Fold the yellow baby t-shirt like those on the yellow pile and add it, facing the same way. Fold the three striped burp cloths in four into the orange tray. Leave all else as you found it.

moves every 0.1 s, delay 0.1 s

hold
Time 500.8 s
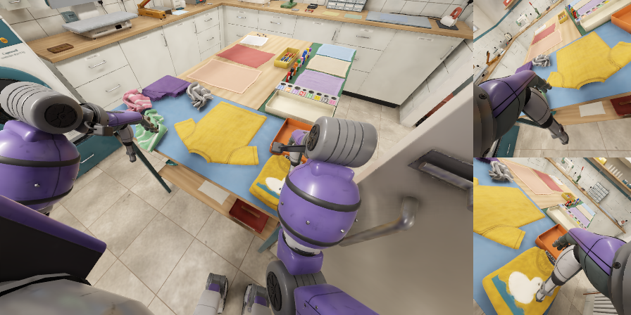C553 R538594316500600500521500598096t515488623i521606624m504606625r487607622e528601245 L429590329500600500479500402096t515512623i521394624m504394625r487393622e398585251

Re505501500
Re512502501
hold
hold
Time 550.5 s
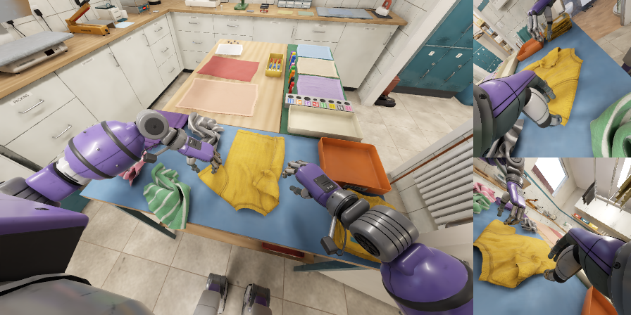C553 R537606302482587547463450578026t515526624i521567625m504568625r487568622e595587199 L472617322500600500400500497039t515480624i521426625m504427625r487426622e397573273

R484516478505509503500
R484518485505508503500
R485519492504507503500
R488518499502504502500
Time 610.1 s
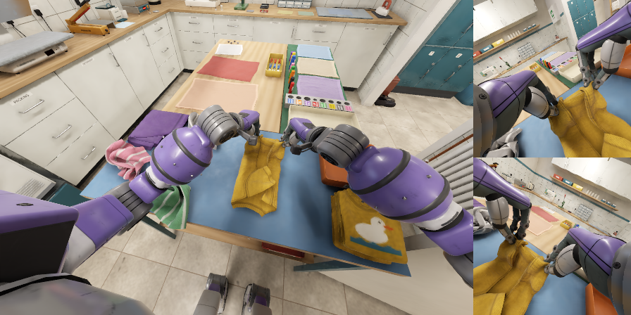C553 R540600339482594530499469595000t516535626i525549625m503552627r487547621e602575249 L514600345528594520462530413003t515464625i521447626m504446626r487453621e432594279

R494498476504500500500 L493498476505500498500
R493500476505500500500 L493499475504500497500
R493501476505501500500e504506482 L492501475504499497500e484506479
R493503476505501501500 L493503475504499498500
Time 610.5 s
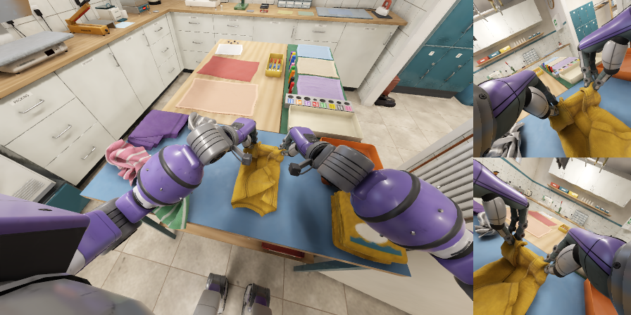C553 R537599329483591537500462593000t516535626i525549625m503552627r487547621e604578241 L511599335531591526464537415003t515463625i521447626m504446626r487453621e427597270

R493504475505501501500 L493504475505499498500
R493505475505501500500 L493505475505499498500
R493506476505501500500 L493506475504499498500
R493508477505501500500 L493508476504499498500
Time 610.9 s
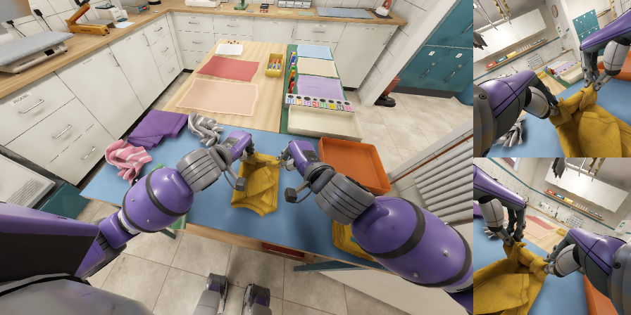C553 R534601319483588544502455590000t516535626i525549625m503552627r487547621e603581232 L508601324533588533466544417003t515463625i521447626m504446626r487453621e421599258

R493508478505501500500 L493508477505500498500
R494509478505500500500e498504479 L493509478505500498500
R495509480504500500500 L494509480504499498500
R497506488 L497506487502499498500
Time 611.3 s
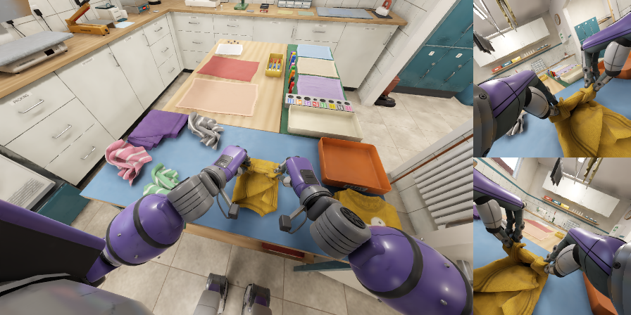C553 R532604310483585550503449586000t516535626i525549625m503552627r487547621e603584222 L506604315536585539468551420002t515463625i521447626m504446626r487453621e416599244

R498502496501500501500
L500501500500500500500
L500500501
hold
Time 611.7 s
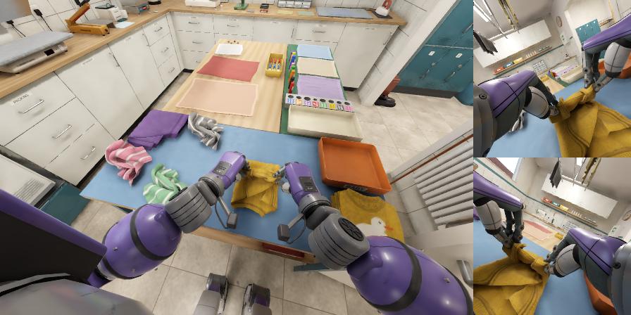C553 R531605309482584551503449586000t516535626i525549625m503552627r487547621e602584221 L505605314536584540469551420002t515463625i521447626m504446626r487453621e416599242

hold
hold
R498505493501501500500 L498505493501500500500
R496509486502501500500 L496509486502500499500
R495511483 L495511482
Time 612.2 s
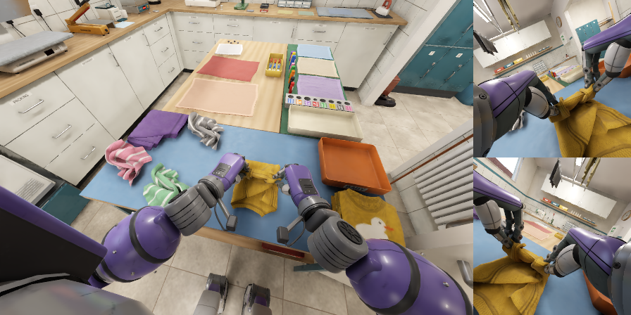C553 R530607306483583552504447585000t516535626i525549625m503552627r487547621e601585218 L505606311537584541469552421002t515463625i521447626m504446626r487453621e415598237

R496510485 L495510484
R497511488 L496511488
R497512490 L497512490e495496486
R498512491 L497512492e497496489
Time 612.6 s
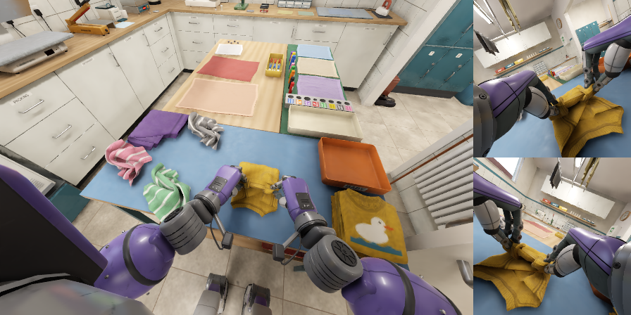C553 R529611300483583553504447585000t516535626i525549625m503551627r487547621e600586212 L503611306537583541469553421002t515463625i521447626m504446626r487453621e412597230

R498512493 L498512493e498497489
R498512495 L499511495e500498490
R499512497 L499512496e500499492
Le500499496
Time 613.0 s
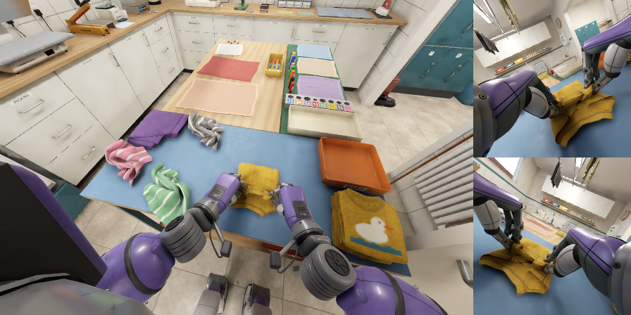C553 R528616298483583553504447585000t516535626i525549625m503551627r487547621e599587210 L502616303537583541469553421002t515463625i521447626m504446626r487453621e412596226

R500502500 L500502500
hold
hold
hold
hold
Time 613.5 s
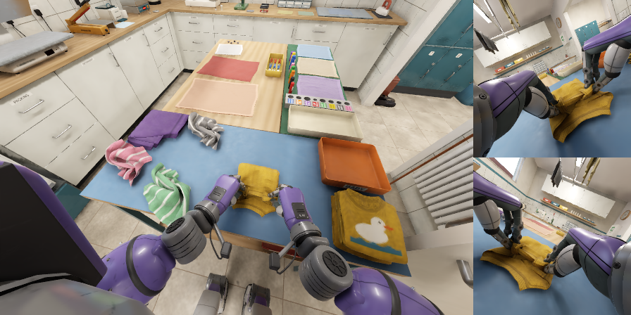C553 R528617298483583553504447585000t516535626i525549625m503551627r487547621e599587210 L502617303537583541469553421002t515463625i521447626m504446626r487453621e412596226

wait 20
R500500501 L499500501 B499499500
R499500503 L499500503 B498498500
R499500503 L499500503 B497498500
R499500504 L498500504 B496498500
R497500505 L497500505 B495497500
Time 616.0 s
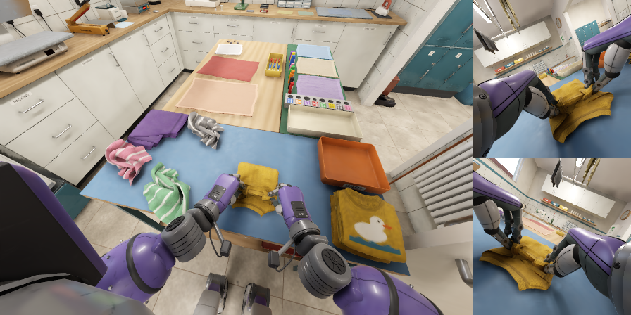C553 R528617299483583553504447585000t516535626i525549625m503551627r487547621e598588210 L502617304537583541469553421002t515463625i521447626m504446626r487453621e412596226

R497500506 L497500507 B494496500
R497500507 L497500507 B494495500
R497500508 L497500508 B493495500
R496500510 L496500510 B492494500
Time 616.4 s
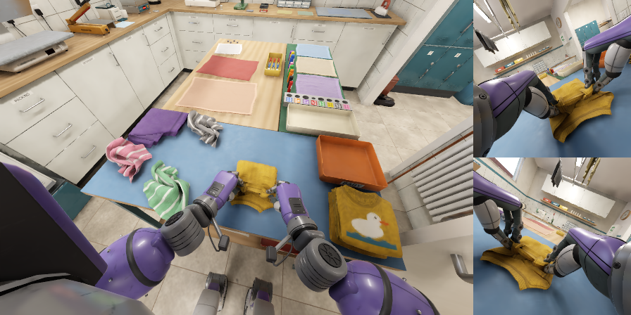C553 R527617302483583553504447585000t516535626i525549625m503551627r487547621e597589213 L501617307537583541469553421002t515463625i521447626m504446626r487453621e411596229

R496500510 L496500510 B491494500
R496499511e497504512 L495500510 B490493500
R495500512e496504513 L495500512 B489492500
R495500512 L495500513 B489492500
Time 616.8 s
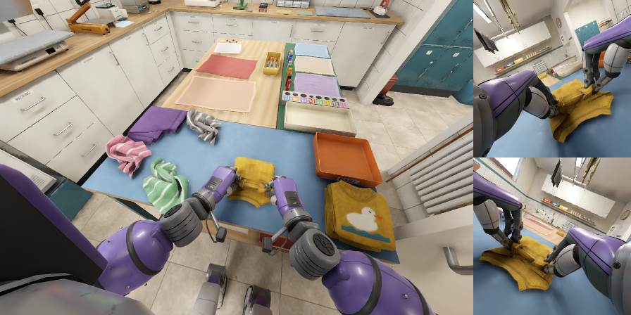C553 R525617306483583553504447585000t516535626i525549625m503551627r487547621e595591216 L499617311537583541469553421002t515463625i521447626m504446626r487453621e409595232

R495500513 L495499513 B489492500
R495500514 L494500513 B488492500
R494500515 L494500515 B487491500
R494499514 L494500515 B487490500
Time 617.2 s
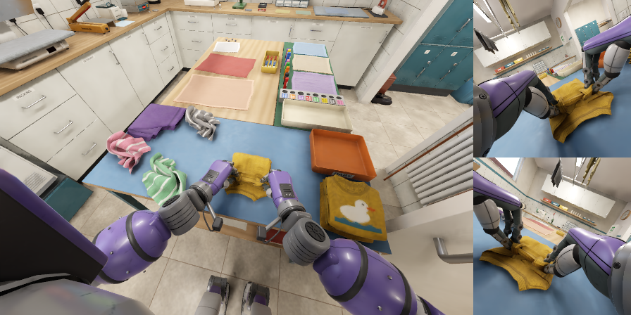C553 R522617312483583553504447585000t516535626i525549625m503551627r487547621e592593222 L496617317537583541469553421002t515463625i521447626m504446626r487453621e408594237

R494500514 L494500515 B487490500
R494500516 L494500515 B486491500
R494500516 L493499516 B485490500
R493499515 L493499515 B486490500
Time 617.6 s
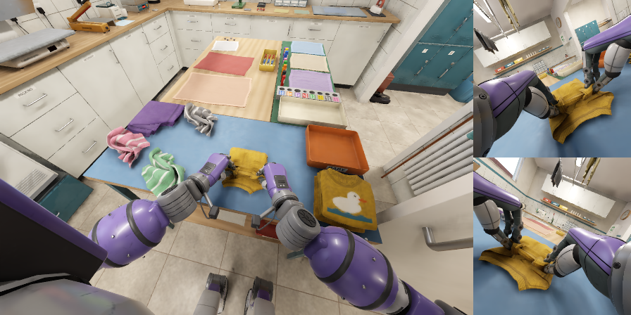C553 R520617318482583553504447585000t516535626i525549625m503551627r487547621e588595226 L494617323537583541469553421002t515463625i521447626m504446626r487453621e406593242

R494500515 L493500516 B486490500
R494500517e493501516 L494500517 B486490500
R493500517e493501516 L493500517 B486490500
R493500515e493501515 L493500515 B486490500
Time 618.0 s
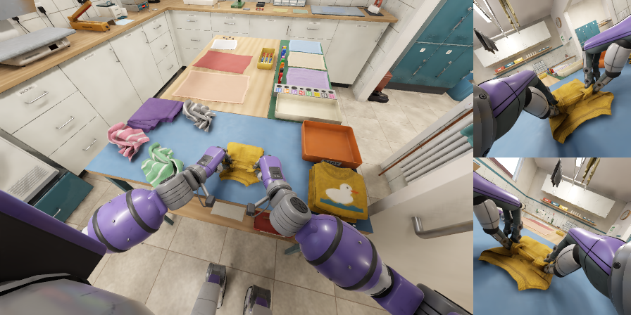C553 R517617326483583553504447585000t516535626i525548625m503551627r487547621e585596233 L491617331537583541469553421002t515463625i521447626m504446626r487453621e404591247

R494500515 L493500515 B486490500
R494500515 L494500515 B486490500
R494500516 L494500516 B486490500
R494500515 L494500515e497494512 B487491500
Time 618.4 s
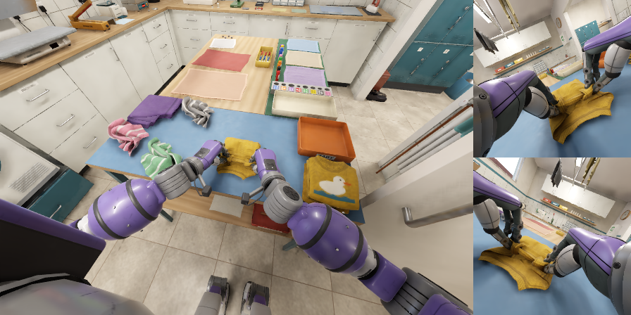C553 R514617332483583553504447585000t516535626i525548625m503551627r487547621e581597239 L488617337537583541469553421002t515463625i521447626m504446626r487453621e403589252

R494499514 L494500514e497494511 B487491500
R494500514 L494500514e498495509 B488492500
R495500513 L494500513e498496508 B488492500
R495500512 L495500513e498496508 B489492500
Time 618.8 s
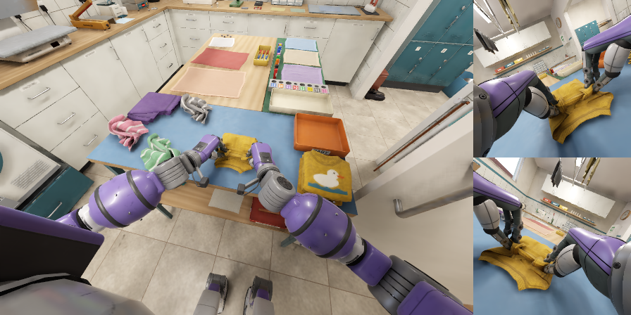C553 R511617339483583553504447585000t516535626i525548625m503551627r487547621e577597244 L486617344537583541469553421002t515463625i521447626m504446626r487453621e402587257

R495500511 L496500511e499497507 B490493500
R496500511 L495500511e499497507 B490493500
R496500510 L495500510e499497506 B491494500
R496500508 L496500509e499497506 B492494500
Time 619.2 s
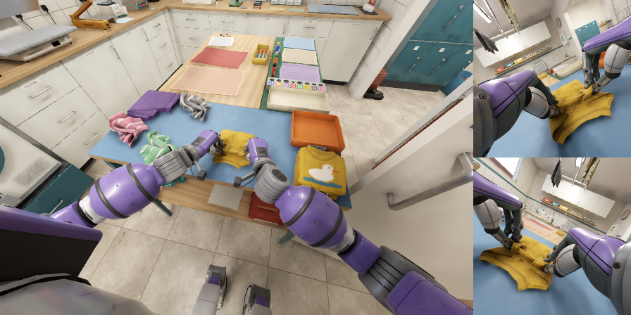C553 R510617343483583553504447585000t516535626i525548625m503551627r487547621e575596248 L483617348537583541469553421002t515463625i521447626m504446626r487453621e401585260

R497500508 L497499508e500497506 B493495500
R497500508 L497501507e500498505 B493495500
R497499507 L497500506e500498504 B494496500
R498500505 L498500505e500498503 B495497500
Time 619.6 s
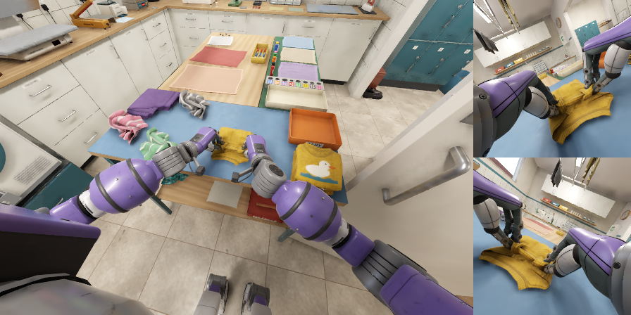C553 R508617346482583553504447585000t516535626i525548625m503551627r487547621e573596250 L482617351537583541469553421002t515463625i521447626m504446626r487453621e401584262

R499500504 L499500504e500499503 B497497500
R499501503 L499501504e500499502 B498498500
R500501502 L499500502e500499501 B498499500
L499499501e500499500
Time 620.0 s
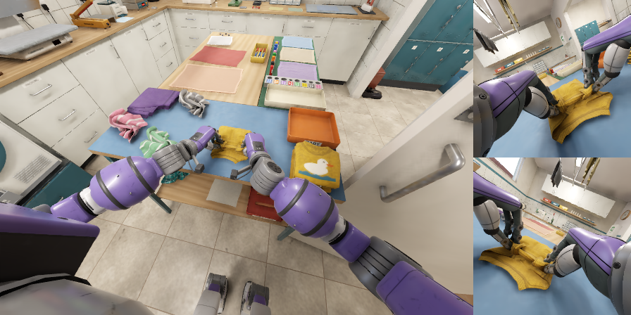C553 R507617348483583553504447585000t516535626i525548625m503551627r487547621e572596252 L482617353537583541469553421002t515463625i521447626m504446626r487453621e401584263

R499500500
hold
L500500501
hold
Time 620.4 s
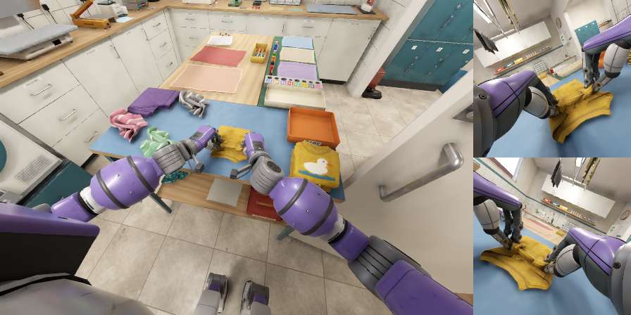C553 R507617348483583553504447585000t516535626i525548625m503551627r487547621e572596252 L481617353537583541469553421002t515463625i521447626m504446626r487453621e401584263

hold
hold
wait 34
R500499499496500500500 L500499499497500501500t503474490
R499498497492499500500t501520493i495493497m501495497r500504501 L500499499493501503500t502481493i499510496m500505497r500496501
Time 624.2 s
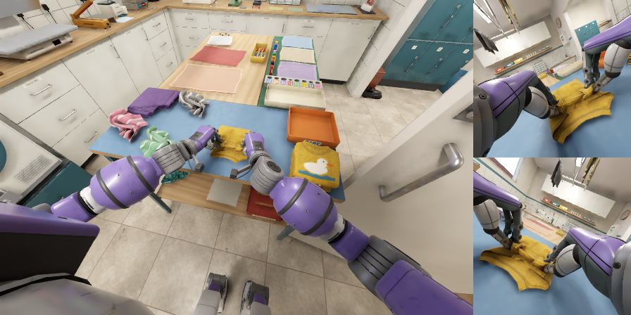C553 R507617348483583552504448585000t516535626i525548625m503551627r487547621e572595252 L481617353537584541469552421002t515463625i521447626m504446626r487453621e401583264

R499497497489498499500t499506497i496504500m501506499r500508500 L500497499490502505500t501496497i500497499m500496499r500492500
R499498498487497499500t499494499i497515501m501511499r499520502 L500497498488502506500t500508499i500488500m500489499r499483500
R499497498486497499500t500492499i499516500m501514499r500516501 L500497497488502506500t500511499i500485500m500489499r500487500
R499497497486498499500t500490500i499516499m501511500r501511500 L500498496488503507500t500512500i500489499m500491500r501491500
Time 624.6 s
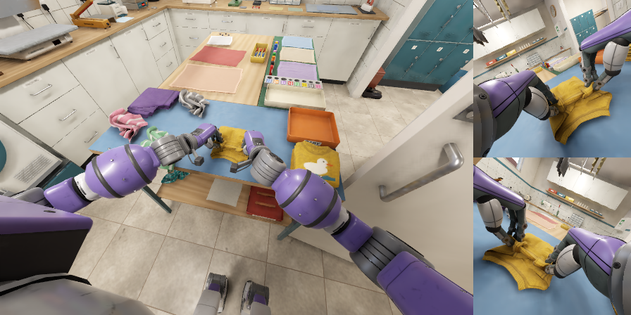C553 R507616347482591537501462593009t515534624i522556627m504559625r487561623e573591258 L481616352531591527464538415012t515466624i521439626m504439625r487441621e398575273

R498498495488498499500t500495500i499509499m500506500r501503499 L499499495489503506500t500505500i500497499m500497500r501494500
R498499493489498500500t500499500i500503500m500501500 L499499493490502505500
R498500491490498500500i500499500 L498500491491501504500
R498500490491498499500 L498500490492502504500i500501500
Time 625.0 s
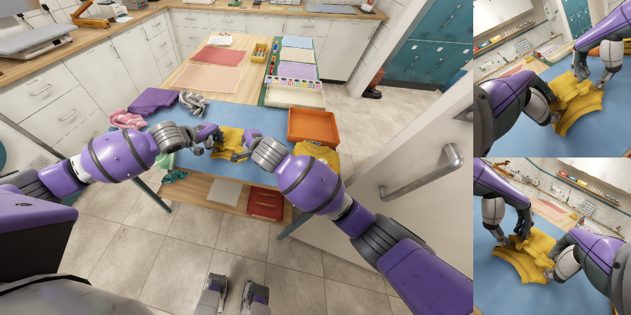C553 R506616343482596520498479598025t515527624i521567625m504567625r488567622e573588262 L481616349524596512459521411026t515473624i521433625m504433625r488433621e398570278

R498501489493499499500e502496505 L498501489493502503500
R497502488495499500500 L498502488495501503500
R497503488497500500500 L498503487
R497504487 L498503487499500500500
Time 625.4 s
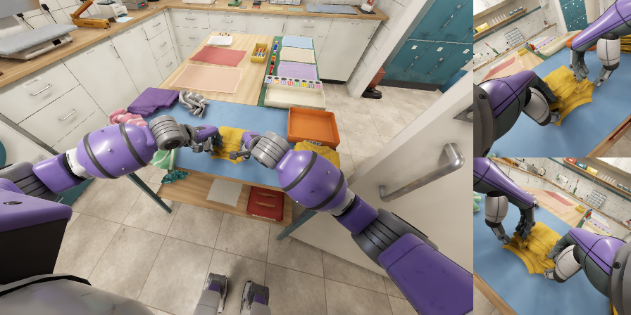C553 R505616339483598512496487599024t515527624i521566625m504566625r488567622e574587263 L480616344520598503457512411025t515473624i521434625m504433625r488433621e397568278

R497504487 L497504488
R498503488 L497503489500500500500
R498498491502500500500 L498498490502500499500
R498494491504500500500 L498494491503499498500
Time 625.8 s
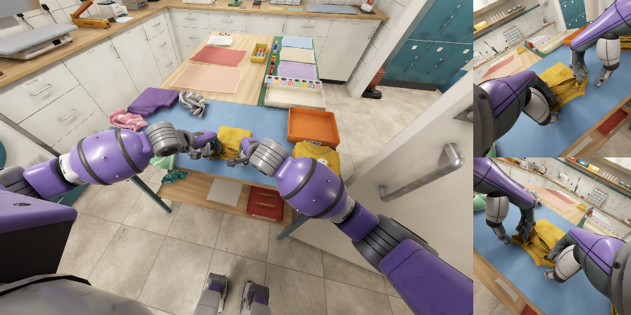C553 R504618333483598511496488599024t515527624i521566625m504566625r488567622e574590260 L478618339520598503457512411025t515473624i521434625m504433625r488433621e394567275

R499488494504501500500 L499488494504499498500
R500484498504501501500 L499484498504499498500
R501481503505501501500 L500482503504499498500
R501483506505501500500 L501483506504500498500e497493502
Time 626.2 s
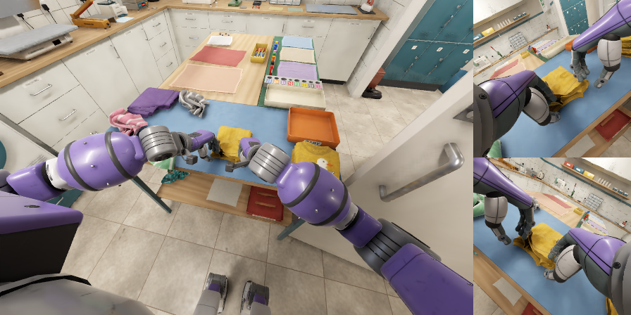C553 R504612332482597518497482598024t515527624i521566625m504566625r488567622e575590259 L478612337523597509459518411025t515473624i521434625m504433625r488433621e391566273

R501490505 L501489505e499494503
hold
hold
hold
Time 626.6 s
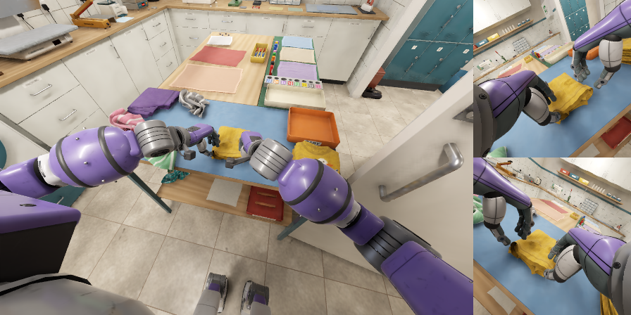C553 R504609333482596521498478598024t515527624i521566625m504566625r488567622e575589260 L478609339524596512459521411025t515473624i521434625m504433625r488433621e391564274

hold
R500502503t500497500i500503500m500503500r500503500 L500502503t500503500i500496500m500496500r500497500
R501505505499501499500t500492500i500508500m500508500r500508500 L500505506499500500500t500507500i500492500m500492500r500492500
R501507507 L499507507t500507500
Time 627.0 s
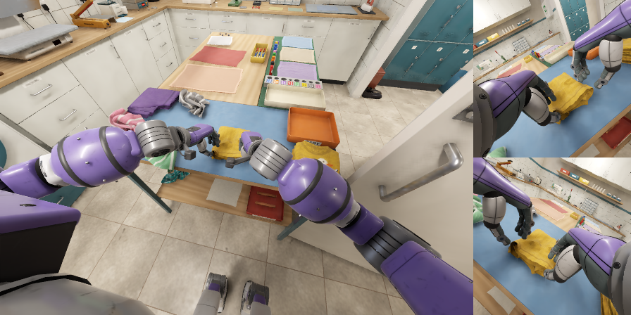C553 R504610334483596521498479598030t515524624i521569625m504570625r488570622e575589261 L478610340524596511459521411031t515476624i521430625m504430625r488430622e392565274

R501509508499502499500 L499509508499500501500
R501510507 L499511508
R501511506499501500500 L500512507499501500500
R501513505498501499500e499500502 L499512506499501500500
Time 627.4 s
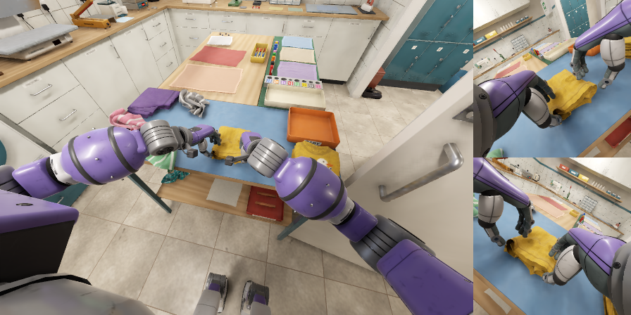C553 R505613337484597520500480598040t515519624i521574625m504574625r488575622e573590261 L478613343524597510458519411040t515480624i521426625m504426625r488425622e393566275

R501513504499502499500e498500502 L500512505
R500512503499502499500 L500513503499500501500
R500511502 L500512502
R500511501499501500500 L500511501
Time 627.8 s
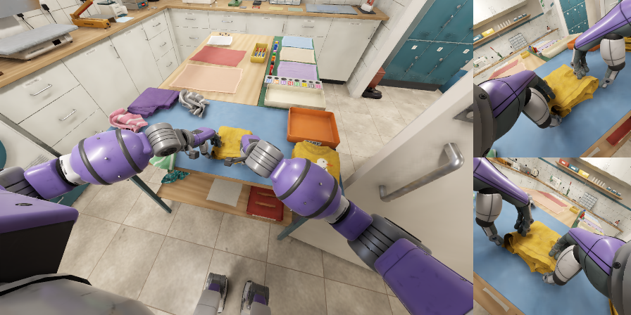C553 R505619339486597518502482598040t515519624i521574625m504574625r488575622e572590261 L478619345523597508458518411040t515481624i521426625m504425625r488425622e395568276

R501509500 L500509500
R500505500 L500505500
hold
L500500500499500500500
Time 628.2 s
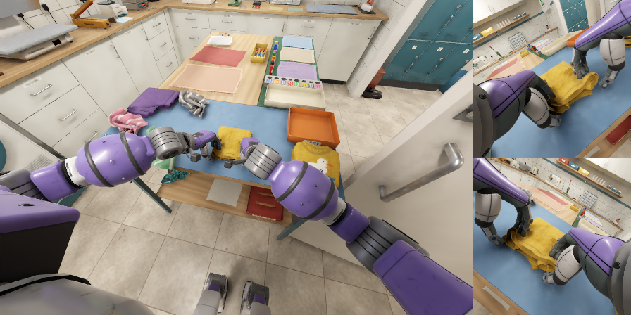C553 R505621339486597518503483598040t515519624i521574625m504574625r488575622e571591261 L478621345523597508458518411040t515481624i521426625m504426625r488425622e396570275

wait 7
Lm500500501
hold
hold
hold
hold
hold
hold
Lm500500499
L500501500
R500501499499500499500 L500502499
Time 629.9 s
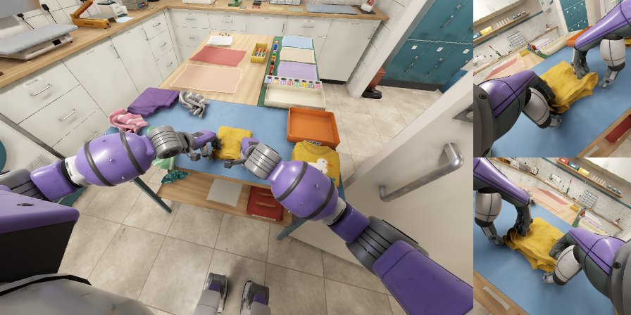C553 R505621339486597518503483598040t515519624i521574625m504574625r488575622e571591261 L478621345523597508458517411040t515481624i521426625m504426625r488425622e396569276

R499502498498500499500 L499502498499500501500
R498502495 L499501495
R498501493 L498501493
R498500489 L498501489
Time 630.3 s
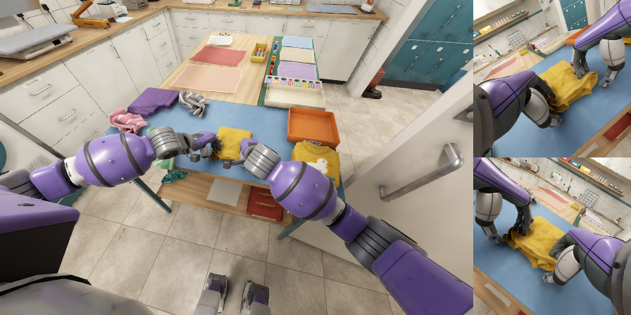C553 R505622337487598516503484599040t515519624i521574625m504575625r488575622e571591260 L477622343522597507457516411041t515481624i521426625m504425625r488425622e395569275

R497500486 L497500486
R497501485 L497500485
R497501484 L496501484
R497501483501500500500m500499500 L496501483
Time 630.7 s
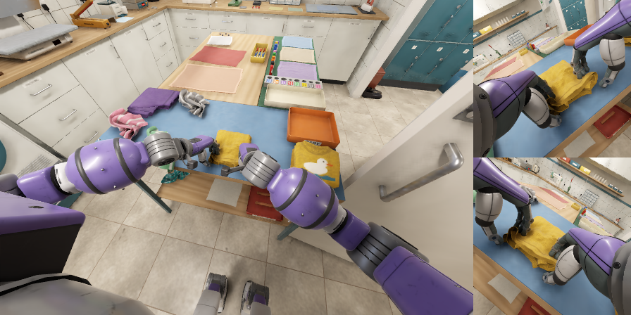C553 R504622331487598516503484599040t515519624i521574625m504575625r488575622e572593257 L476622337522597507457516411041t515481624i521426625m504425625r488425622e392568271

R496501482502501500500 L496501482501500499500m500501501
R495501481503501500500e502505489 L496501481503501498500m500502501
R495502482505501499500 L496502482504500497500
R496504483509502498500 L496504484507500495500
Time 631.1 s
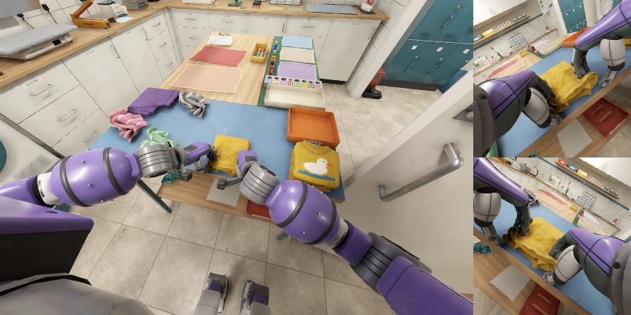C553 R502622323488597521504479598039t515520624i521574625m504574625r488575622e572595252 L474622329525596511458521412040t515480624i521426625m504426626r488425622e388566265

R496505485511503497500 L496504486510500494500
R497502491507502498500 L498503491
Lm500501499
hold
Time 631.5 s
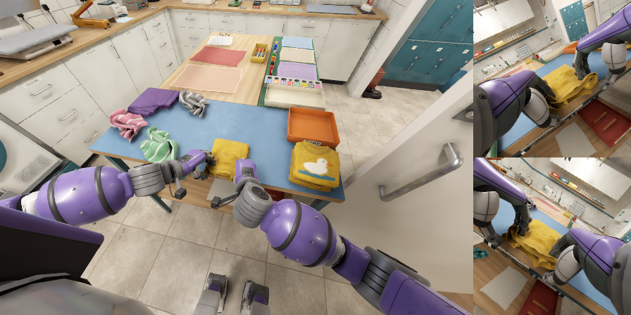C553 R501623320491594531506469595040t515519624i521574625m504574625r488575622e571598248 L474623326530594519459531414040t515480624i521426625m504426626r488425622e386567259

hold
hold
hold
hold
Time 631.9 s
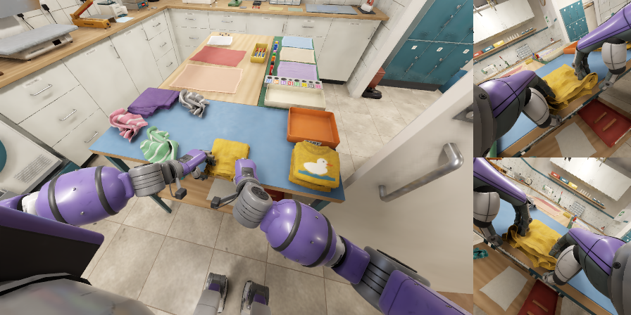C553 R501623320491595531506469595040t515519624i521574625m504574625r488575622e571598247 L474623326530594519459531414040t515480624i521426625m504426625r488425622e386567259

R500501500501500500500 L500501499501500499500
R498503495507502498500 L499502495506501496500e498503487
R497505490513504496500 L498504490511501493500e499511471
R496505487516504496500 L497505488514501491500
R496505488516505496500 L497506489515501491500
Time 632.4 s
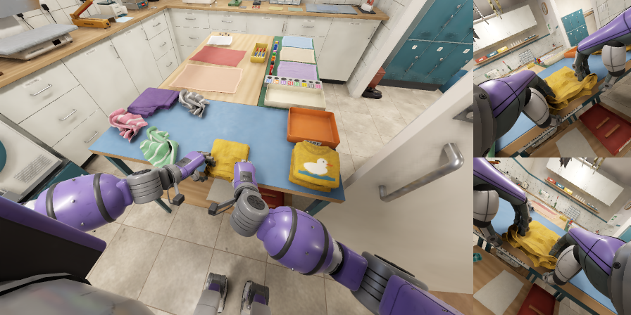C553 R501624318495590543508457590040t515519624i521574625m504574625r488575622e570601242 L474624323536589529461542418040t515480624i521426625m504426625r488425622e387572248

R496505491516505495500e490506488 L497506491515501492500
R497506494516505495500e490505492 L497506493514500492500
R497505495515505496500e489505493 L497506495513500492500
R497505496514505496500e488505495 L498507496513501493500
